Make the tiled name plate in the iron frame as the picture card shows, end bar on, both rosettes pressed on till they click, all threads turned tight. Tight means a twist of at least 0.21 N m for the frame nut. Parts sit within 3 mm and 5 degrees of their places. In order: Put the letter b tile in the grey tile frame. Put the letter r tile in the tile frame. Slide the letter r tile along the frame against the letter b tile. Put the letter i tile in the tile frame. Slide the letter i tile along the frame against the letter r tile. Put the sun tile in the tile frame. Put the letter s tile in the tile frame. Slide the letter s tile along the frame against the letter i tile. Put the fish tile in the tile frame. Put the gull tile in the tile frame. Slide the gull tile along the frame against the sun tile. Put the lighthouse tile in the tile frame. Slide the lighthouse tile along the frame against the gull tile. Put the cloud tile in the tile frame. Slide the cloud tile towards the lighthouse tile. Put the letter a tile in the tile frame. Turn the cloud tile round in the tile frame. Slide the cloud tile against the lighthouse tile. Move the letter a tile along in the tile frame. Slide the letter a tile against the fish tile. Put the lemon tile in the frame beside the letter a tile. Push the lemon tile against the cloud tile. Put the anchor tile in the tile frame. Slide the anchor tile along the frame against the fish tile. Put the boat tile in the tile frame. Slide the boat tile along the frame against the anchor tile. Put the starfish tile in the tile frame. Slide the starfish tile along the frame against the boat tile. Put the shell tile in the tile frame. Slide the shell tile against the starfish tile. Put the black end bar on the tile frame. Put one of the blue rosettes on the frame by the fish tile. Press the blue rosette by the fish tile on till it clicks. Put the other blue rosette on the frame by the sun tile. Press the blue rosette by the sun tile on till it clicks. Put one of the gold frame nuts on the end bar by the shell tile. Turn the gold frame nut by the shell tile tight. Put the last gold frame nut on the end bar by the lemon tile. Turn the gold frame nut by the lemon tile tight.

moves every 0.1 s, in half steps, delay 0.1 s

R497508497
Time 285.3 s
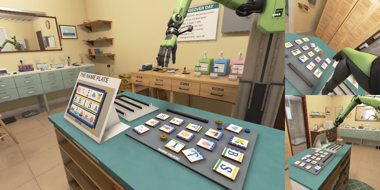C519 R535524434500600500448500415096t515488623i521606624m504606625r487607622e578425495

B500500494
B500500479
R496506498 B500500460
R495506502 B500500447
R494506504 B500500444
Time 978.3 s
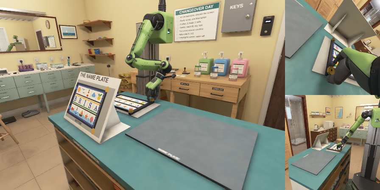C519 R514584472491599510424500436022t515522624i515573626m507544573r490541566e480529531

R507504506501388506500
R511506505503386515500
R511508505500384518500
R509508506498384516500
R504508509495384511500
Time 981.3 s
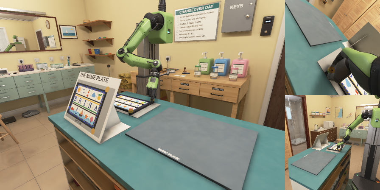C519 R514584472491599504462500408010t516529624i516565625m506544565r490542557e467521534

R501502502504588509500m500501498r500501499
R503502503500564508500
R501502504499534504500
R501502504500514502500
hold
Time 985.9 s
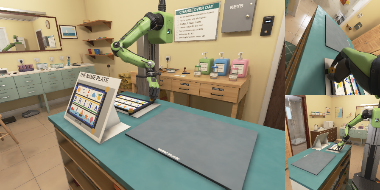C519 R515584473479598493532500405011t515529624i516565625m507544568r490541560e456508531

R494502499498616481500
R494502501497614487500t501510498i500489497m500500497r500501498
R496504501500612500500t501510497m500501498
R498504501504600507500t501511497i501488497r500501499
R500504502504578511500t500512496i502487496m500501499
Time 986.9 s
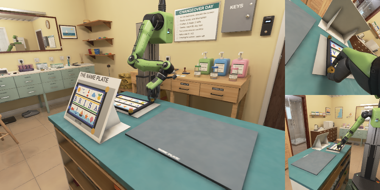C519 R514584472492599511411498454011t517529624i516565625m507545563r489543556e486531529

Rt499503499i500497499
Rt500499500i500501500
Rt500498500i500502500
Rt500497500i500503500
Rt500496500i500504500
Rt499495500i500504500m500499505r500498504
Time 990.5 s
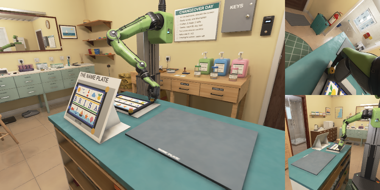C519 R515584473486597478584500446012t515527625i515566626m507543574r490540566e451490520

R505504497502544499500t501512497i502485496m500500497r500500497
R505504497500574498500m500500497r500500497
R501504496501598496500m500500497
R497502495504612493500m500500497r500501497
R495502495503618486500
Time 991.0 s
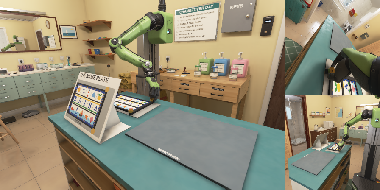C519 R515584473480597490543500409010t515530624i515565626m507543569r490540561e454502528

R492504498502618482500t501510497m500500497r500501497
R492504500498618481500
R491504502496616489500m500500497r500501498
R493504503501616502500
R497504503506602510500
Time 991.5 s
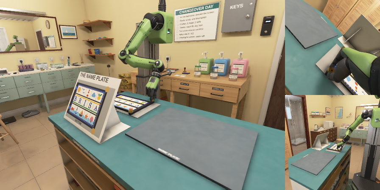C519 R514584472493600505445500417010t518529624i516565626m507544565r490542557e469522533

R499504504504580509500t497511497m500501498r500501499
R501504506501550506500
R500504508501524504500
hold
hold
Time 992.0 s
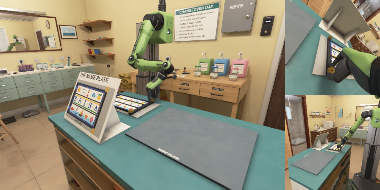C519 R514584472492599512411498454011t518529624i516565626m507545562r490543556e486531529

Rt497508498i501489497
Rt499502499i500496499
Rt500499500i500501500
Rt500498500i500502500
Rt499497500i500503500
Rt499496500i500503500
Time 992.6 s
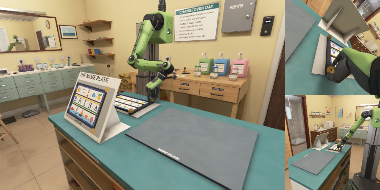C519 R514584473491599512411498454014t518527624i515568626m507545562r490543556e486531529

Rt498494500i500505499m500499505r500498504
Rt498496500m500498507r500499505
Rm500498508r500499505
Ri499500500m500500506r500499505
R502504500496496499500i500499500m500501505r500499505
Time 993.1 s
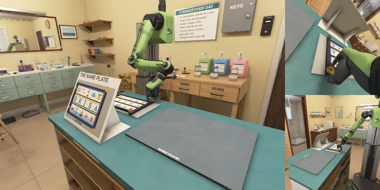C519 R514584473491599512411498454021t516522624i515573625m507542570r490542561e486531529

R502506500484484490500r500499504
R500506502475468482500
R501504502489438487500
R506504501505410503500t499500500
R508506500511392515500
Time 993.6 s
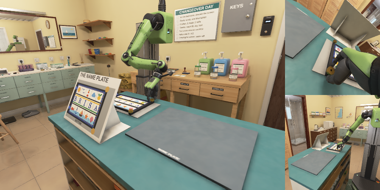C519 R514584473498600502431500428021t516521624i515572625m507543574r490540566e474526533

R510508500510388519500
R509508504505388522500
R509508506499388520500
R506508508496386516500
R504508509496390509500
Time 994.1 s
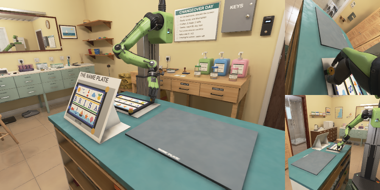C519 R515584472479598495523500403021t515521624i515572625m507543574r490540566e459512532

R500506508497402505500
R499506504500424502500
R500504500500456500500
hold
hold
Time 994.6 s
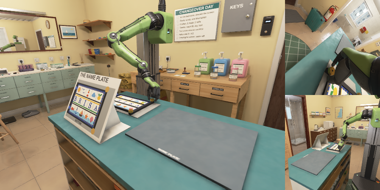C519 R515585473484597480578500438021t515521624i515572625m507543574r490540566e451493523

R502506499500500500500
hold
hold
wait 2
R503504495
R504502493
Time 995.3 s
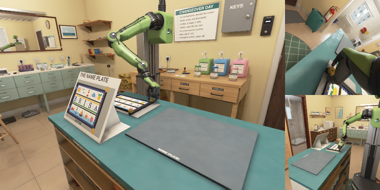C519 R514585473484597480578500438021t515521624i515572625m507543574r490540566e451493523

hold
hold
hold
Rt500505500i500494500
Rt500511500i500489500
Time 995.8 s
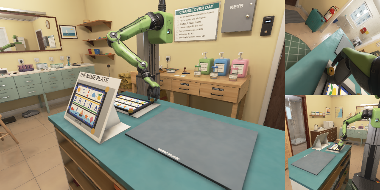C519 R515584473484597480578500438021t515521624i515572625m507543574r490540566e451492522

Ri500489500
Rt500508500i500495500
Rt500501499i500497499
Rt501506498i501492497m500500498r500500498
Rt501511497i502488496m500500497r500500497
Rt501511497
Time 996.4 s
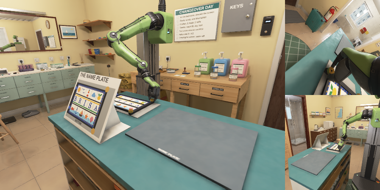C519 R515584473484597480578500438011t515528624i515564625m507544573r490541565e451492522

R505506497500510498500t501513497i502488497m500500497r500500497
R505504497500532498500m500500497r500500497
R505504497500558498500m500500497
R505504495501582496500m500500497r500501497
R503504495504598493500
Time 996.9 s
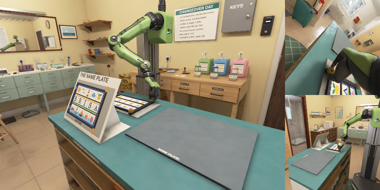C519 R515584473480597486557499418011t514528624i516564625m507544568r490541560e452498526

R501504494503604488500t503513497m500500497r500501497
R499504496502604484500
R497504497498604481500t504512497m500500497r500501498
R496504499496604483500
R498504500495604486500
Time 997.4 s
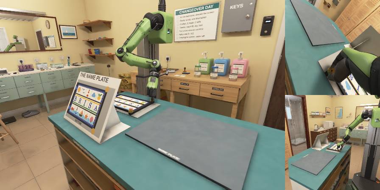C519 R515584472490599503470500405011t513528624i515564625m507544564r490542557e464518533

R500504502491604488500t504512497m500501499r500501499
R499504504481600483500
R499504506473598483500
R501504506470598487500
R503504507471594491500
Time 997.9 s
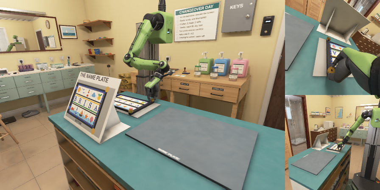C519 R514584473504600491407500464011t515529624i515565626m507545563r490543556e478528533

R504506507473578492500
R505506505477556495500
R503504503486528497500
R504504501
hold
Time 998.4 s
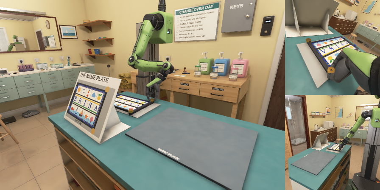C519 R514584473500596472401504513011t516529624i515565626m507545563r490543555e486532532

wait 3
R505504503
hold
hold
Rt500509498i501488497
Rt500504499i500495499
Rt500499500i500501500
Rt500498500i500502500
Rt500497500i500503500
Rt500496500i500504500
R504504501t500495500i501506500m500499504r500498504
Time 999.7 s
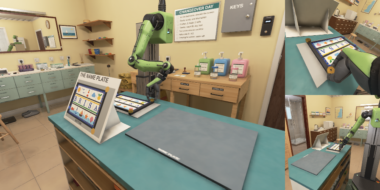C519 R514584473500596472401504513014t516527624i515567626m507545563r490543555e486532532

Rt499496500i500504500m500498507r500497506
Rm499498507r500498507
Rm499500506r500499506
Rm499501504
R503504497510482502500m500500502r500500503
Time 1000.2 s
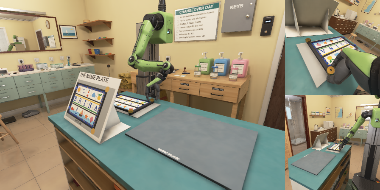C519 R514584473500596472401504513021t515522624i515572626m506543570r490541562e486532532

R501506494521458507500m500500502
R500504492527430508500
R502504492527408508500
R501504494519394508500m500501501
R502506499509392506500
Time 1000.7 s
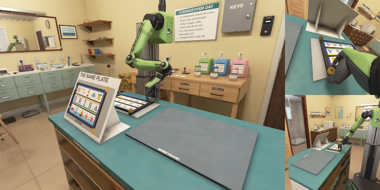C519 R514584472503599489405500469021t515521624i515573626m506543574r490541566e480529532

R501506502497396497500
R501506502489404487500
R501506502491402486500
R504506501498396489500
R506508499501392496500
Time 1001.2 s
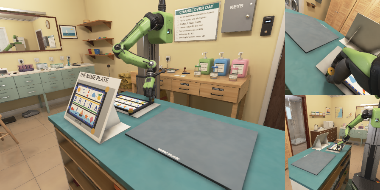C519 R514584472512599495467499406022t515521624i515573626m506544574r490541566e457509532

R506508499502392499500
R505506497500408498500
R503504497499430496500
R503506497499460496500
R503506497499484498500
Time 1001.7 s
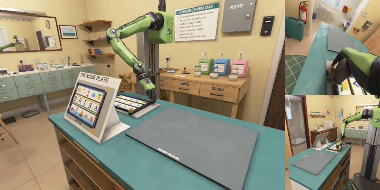C519 R515584472514599506549499413022t515521624i515573626m506544574r490541566e452486518

hold
R503506497500500500500
hold
R503508497t500501500i500497499
Rt500510500i500488500
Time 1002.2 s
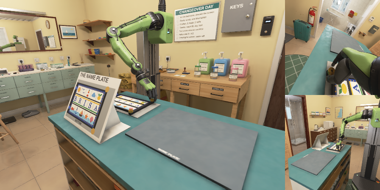C519 R514584472514599507555498417022t515521624i515573626m506544574r490541566e452485516

Rt500512500i500487500
Rt500508500i500492500
Rt501503499i501497498m500500499
Rt501508497i502492496m500500497r500500497
Rt501512496i502489496
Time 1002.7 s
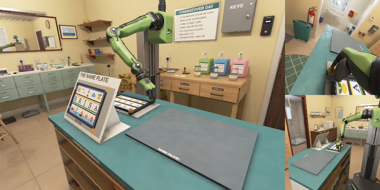C519 R514584472514599507555498416012t515527625i515565626m506544574r490541566e452485517

R505508497501514502500m500500497
R504506499503536503500t501513497i501489497m500500497r500500497
R504506499503564503500m500500497
R502504500500588500500i501488497m500500497r500500497
R501504502498604500500m500500497r500501497
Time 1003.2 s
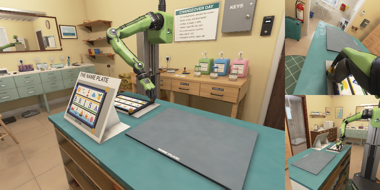C519 R514584472514599505533500406011t514528624i515564625m506544569r490541561e451489519

R501504502498608500500
R502504500501604506500t502512497m500500497r500501497
R502504500508598516500
R504504501511598515500m500500497r500501498
R503504503507602506500
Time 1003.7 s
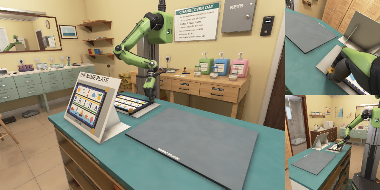C519 R514584472509599494446500416011t515528624i515564625m506544565r490542557e463517534

R503504505495606497500
R502504509483608494500
R504504509475596492500
R504504509473578494500
R504504507479550495500
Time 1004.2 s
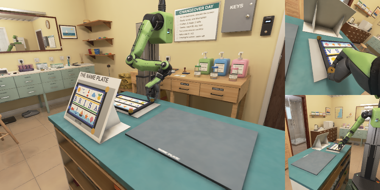C519 R514584473503598482400501491010t516529624i515565626m506544563r490543556e484531532

R503504507488522497500
R503504505
R503504503500500500500
hold
hold
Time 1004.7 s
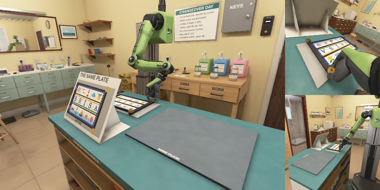C519 R514584473500596472401504513010t516529624i515565626m506544563r490543556e486532532

Rt499508498i501491498m500501500
Rt500502499i501497499m500501500
Rt500499500i500501500m500499500
Rt500498500i500502500m500499500
Rt500497500i500503500
Rt500496500i500504500m500500501
Rt500495500i500505500m500500505r500498505
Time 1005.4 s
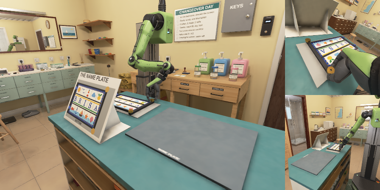C519 R514584473500596472401504513015t516526624i515568626m507544563r490543556e486533532

Rt499496500m500500506r501498506
Rm500500506r501498507
Rm500500506r500499505
R502504500502494500500r500500504
R503504497514472503500m500500503
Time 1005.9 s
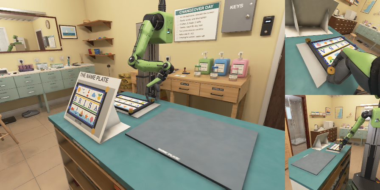C519 R514584473500596472401504513021t515522624i515573626m507543572r490540564e486533532

R501504494525446508500i500499500
R502504492529418509500
R501506494526398510500
R503504495520388511500
R506504499514386511500
